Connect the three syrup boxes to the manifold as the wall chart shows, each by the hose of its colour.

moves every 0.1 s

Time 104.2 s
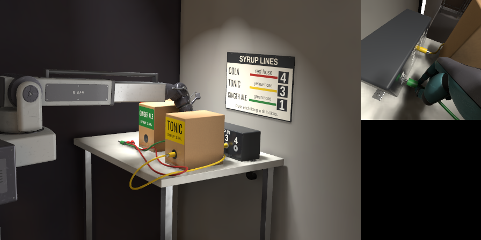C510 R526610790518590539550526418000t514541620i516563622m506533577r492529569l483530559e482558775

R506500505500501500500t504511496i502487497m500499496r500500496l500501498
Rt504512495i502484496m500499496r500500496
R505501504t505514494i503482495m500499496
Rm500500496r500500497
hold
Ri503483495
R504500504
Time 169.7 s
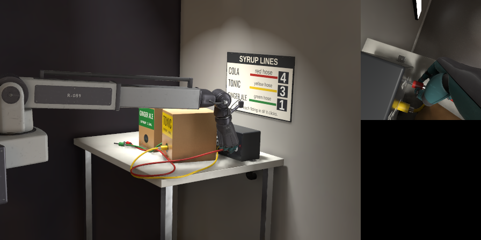C510 R554610753500567575533570437000t514538621i515565622m507532569r492528564l483531556e517558723

hold
hold
R500500500501499499500t504518492i503480494
R499500499t501506498i501493499r500500499
R496500497500497500500t499500500i500501500r500500501
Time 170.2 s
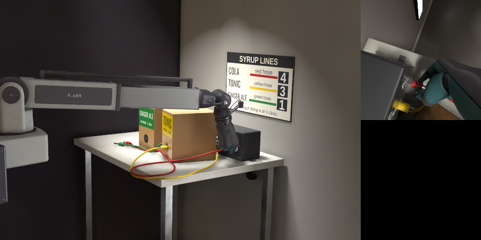C510 R554610753500566575534571438000t515538621i515565623m507532569r492528564l483531556e517558723

R494501495500495500500t499500500r499500500
R493501494501495500500t499500500r500500499
R495500495501496499500t499499500i500501500r500500499
Rt500500499i500501500
Rt500498499m500500503r500500502l500500502
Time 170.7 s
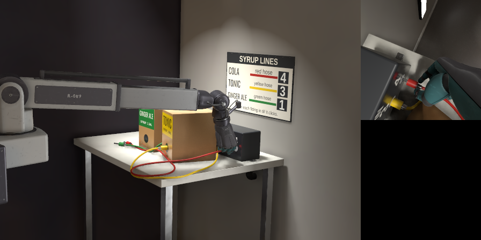C510 R551611750495565575539571441000t514536622i515567623m507532569r492528565l483531557e515558720

Rt501494500i500501500m500501507r499501505l499500505
R500500500t501493501m500502512l500500506
R499500500m500503508r499503506l500501509
R498500500m500501504r500502505l500500505
R498500499500500501500i500499500m499501503r500502504
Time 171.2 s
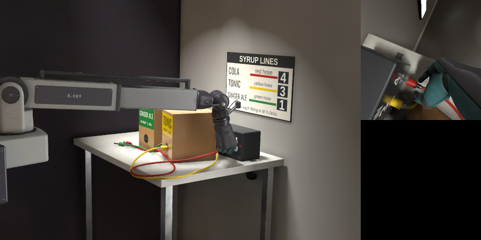C510 R550611750495565575539571441007t515529622i515568623m507535580r491531574l482531565e515558720

Ri500498500m499501503r500501503l500501502
R500500500m500501503r500500502l500501502
Rm500501503r500500503l500501505
Rm500501503
R500500500t500502500i499502500m500501503r500500501
Rt500505500i500499500
